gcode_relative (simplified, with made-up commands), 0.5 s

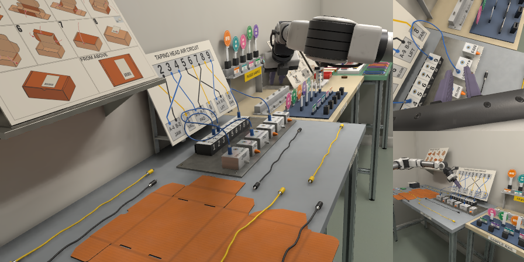R 829 -298 206, 35 -56 -75, -84 -54 0, 22. Base. Camera 405 953 458, 50 -81 -30, -86 -50 -9

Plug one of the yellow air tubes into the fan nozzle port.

G91 G1 X-109.4 Y-47.9 Z-64.6 A-2.0 B-1.5 C-17.1 S21.6
